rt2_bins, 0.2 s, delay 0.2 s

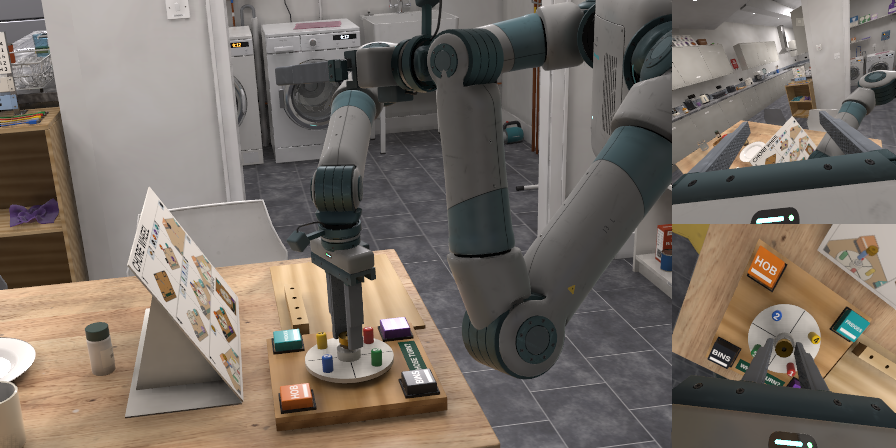R 567 121 84, -1 0 -100, 55 -84 -1, 40. L 572 207 539, 70 -70 -14, -71 -70 -11, 128. Base. Camera 484 1402 738, 7 -94 -33, -100 -5 -6

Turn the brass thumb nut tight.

0 128 128 128 128 128 129 176 128 128 128 128 128 128 0 128 128 128
